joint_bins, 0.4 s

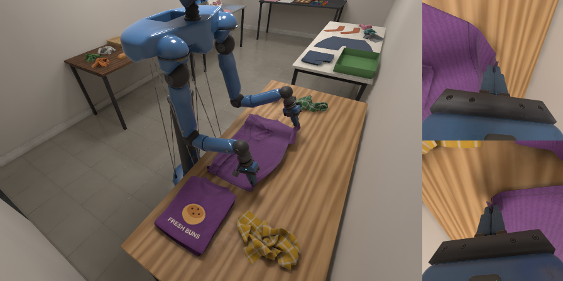R joints 2 0 112 1 -90 -91, 509 -226 869, 38 0 -93, -93 0 -38, 6. L joints 8 9 111 1 -93 -105, 565 278 928, 45 5 -89, 89 -14 44, 4. Torso joints 690. Base. Camera 715 -889 1798, -41 60 -68, 84 54 -4

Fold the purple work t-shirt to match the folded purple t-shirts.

129 103 147 129 153 127 16 125 93 163 117 140 158 0 128 128 128 128
